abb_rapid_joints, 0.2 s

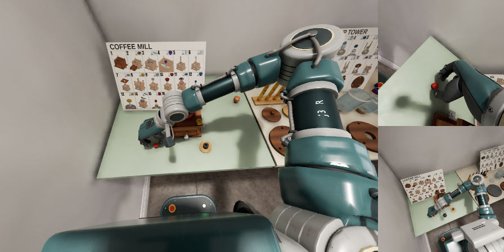R joints 101 22 -116 119 83 -30 10, 359 123 40, -1 0 -100, 0 100 0, 31, tips 15 24 124, 24 69 125, 7 70 126, -10 40 66, -21 39 59. Torso joints 569. Base. Camera 123 -6 517, 54 -4 -84, -7 -100 0
MoveAbsJ [101.3,21.8,-115.5,119.1,82.9,-29.6,9.7], vmax, fine, tool0;
g_MoveTo 30.8;
Set_thumb [15.0,23.8,124.3];
Set_index [23.6,69.2,125.1];
Set_middle [6.6,69.8,125.6];
Set_ring [-10.0,39.9,66.0];
Set_little [-21.0,39.2,59.2];
Set_torso [569.1];
Set_base [0.0,0.0,0.0];

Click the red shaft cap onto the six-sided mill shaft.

MoveAbsJ [99.5,21.3,-116.5,118.2,80.6,-29.2,10.4], vmax, fine, tool0;
Set_thumb [15.2,23.8,124.3];
Set_index [23.6,69.0,125.1];
Set_middle [6.6,69.9,125.5];
Set_ring [-10.1,40.1,65.7];
Set_little [-21.5,39.5,59.0];
